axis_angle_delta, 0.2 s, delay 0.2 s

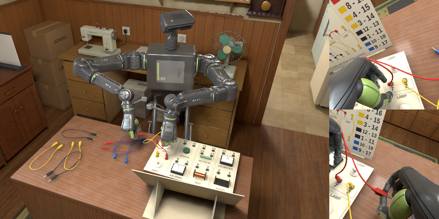R 458 -139 910, -4 39 -92, 97 -21 -13, 1, tips 18 35 106, 19 57 107, 6 45 62, -10 43 56, -22 42 51. L 503 -4 928, -36 -9 -93, -93 1 36, 12, tips 15 -28 124, 15 -66 125, 6 -44 74, -10 -40 66, -21 -39 60. Base. Camera 1494 65 1827, -81 -6 -58, -8 100 1

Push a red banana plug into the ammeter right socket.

right position: -0.1 0.1 -0.1; rotation: -0.77 -0.18 0.61 0.1; gripper: 0.0; thumb: 0.1 1.1 -0.6; index: 0.2 -1.0 -0.5; middle: 0.0 -0.1 0.1; ring: 0.0 -0.1 0.0; little: 0.1 0.0 0.0
left position: -1.2 -2.0 1.7; rotation: -0.14 0.52 0.84 32.3; gripper: 1.2; thumb: 0.0 0.0 0.0; index: 0.0 -0.1 0.0; middle: 0.0 0.0 0.0; ring: 0.0 0.0 0.0; little: 0.0 0.0 0.0
base: 0.0 0.0 0.0
